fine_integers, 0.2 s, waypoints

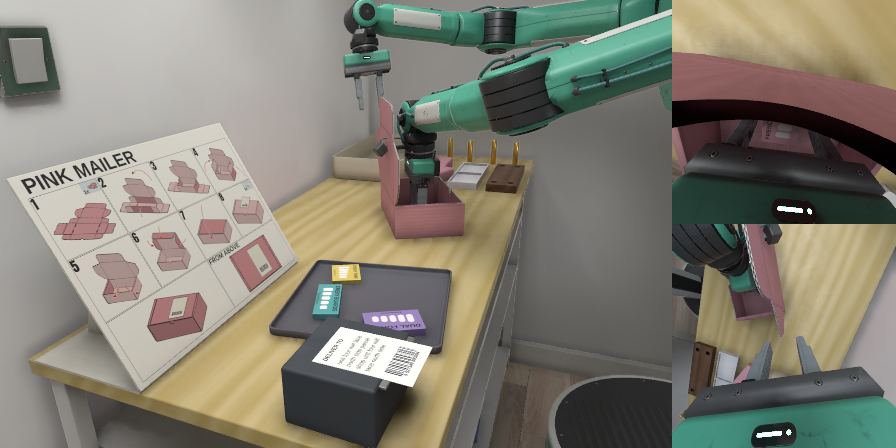R 751 -180 250, -14 23 -96, 96 27 -8, 36. L 623 -37 32, 1 -1 -100, 26 -97 1, 74. Base. Camera 545 1101 407, 22 -91 -34, -97 -22 -4
75094,-17987,25048,-17518,-22919,-1403,3640,62268,-3707,3206,31054,4049,86,7356,0,0,0

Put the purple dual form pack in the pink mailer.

75075,-17972,25068,-17527,-22929,-1388,3640,61652,-3810,7601,31247,2693,184,7356,-1,12,1
